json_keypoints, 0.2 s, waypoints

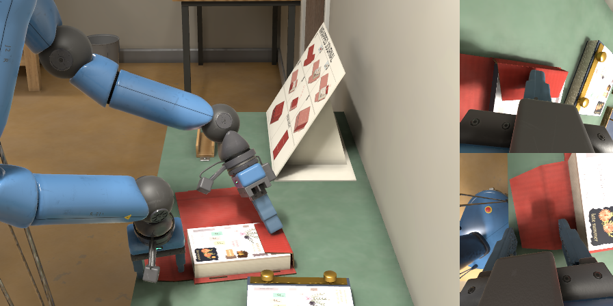R 288 -123 20, 26 39 -88, 89 -44 7, 64. L 513 -177 54, 16 -56 -81, -39 -79 47, 0. Base. Camera -285 -1153 792, 53 74 -42, 81 -58 -1
{"right": {"points": [256.5, -169.6, 125.8, 250.1, -104.6, 16.6, 325.6, -141.8, 22.6]}, "left": {"points": [494.1, -110.2, 151.6, 509.4, -185.4, 58.9, 517.1, -169.6, 49.5]}, "base": [0.0, 0.0, 0.000]}

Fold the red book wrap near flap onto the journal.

{"right": {"points": [263.7, -173.3, 123.2, 258.9, -109.6, 13.4, 333.4, -146.3, 20.5]}, "left": {"points": [491.9, -109.7, 145.2, 506.2, -184.1, 51.6, 513.9, -168.1, 42.3]}, "base": [-0.2, 0.1, 0.000]}
